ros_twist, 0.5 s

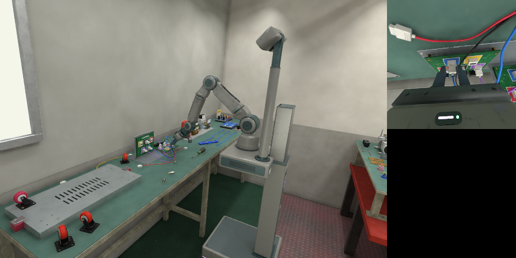R 646 32 46, 65 1 -76, 1 100 1, 28. Base. Camera -297 1441 658, 46 -84 -28, -87 -49 6

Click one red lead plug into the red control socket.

twist: {linear: {x: 0.000, y: 0.003, z: 0.001}, angular: {x: 0.00, y: 0.00, z: 0.00}}
gripper: {position: 0.028}
cmd_vel: {linear: {x: 0.000, y: 0.000}, angular: {z: 0.000}}
